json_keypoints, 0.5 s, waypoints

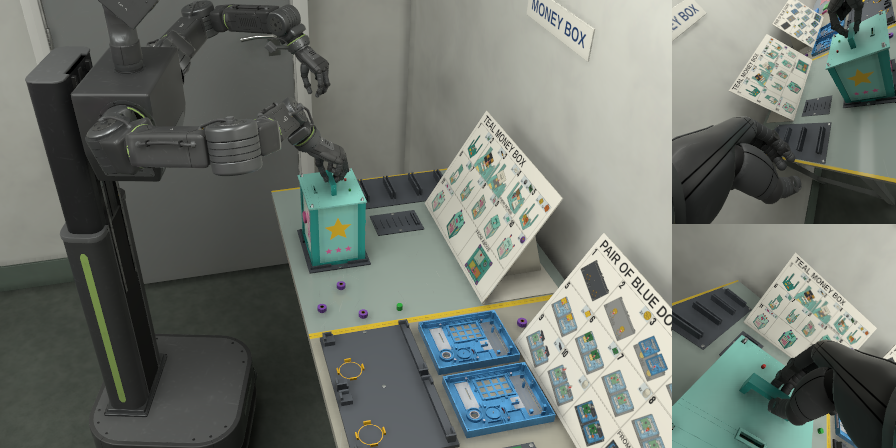R 496 -26 204, 0 5 -100, 98 18 1, 8, tips 12 28 105, 20 48 106, 5 49 105, -8 36 47, -18 35 43. L 431 326 259, 0 0 -100, -88 48 0, 15, tips 13 -25 104, 20 -53 105, 5 -53 105, -8 -34 55, -18 -33 50. Base. Camera 594 -1472 1092, -5 82 -58, 100 5 -2
{"right": {"points": [496.4, -32.6, 324.0, 482.3, -28.7, 204.1, 509.8, -23.6, 204.3], "thumb": [12.0, 27.7, 104.5], "index": [20.2, 47.6, 106.0], "middle": [5.3, 49.0, 105.0], "ring": [-8.2, 36.5, 46.6], "little": [-18.4, 35.3, 43.0]}, "left": {"points": [431.3, 326.5, 379.5, 415.9, 334.7, 259.5, 446.5, 318.1, 259.5], "thumb": [12.6, -25.5, 104.4], "index": [19.8, -53.1, 105.2], "middle": [4.9, -52.6, 104.9], "ring": [-8.0, -34.3, 55.1], "little": [-18.3, -33.1, 49.7]}, "base": [0.0, 0.0, 0.000]}

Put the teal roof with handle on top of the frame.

{"right": {"points": [496.6, -32.6, 323.2, 476.6, -29.5, 203.3, 515.1, -22.5, 203.5], "thumb": [12.8, 21.2, 104.6], "index": [20.1, 56.6, 106.1], "middle": [5.3, 56.5, 105.1], "ring": [-8.2, 35.5, 47.6], "little": [-18.4, 34.3, 44.0]}, "left": {"points": [431.1, 326.4, 379.4, 415.7, 335.0, 259.4, 446.6, 318.2, 259.4], "thumb": [12.9, -25.0, 104.4], "index": [19.8, -52.6, 105.3], "middle": [4.9, -52.5, 104.7], "ring": [-8.1, -34.4, 54.4], "little": [-17.7, -32.9, 49.3]}, "base": [0.1, 0.1, 0.000]}
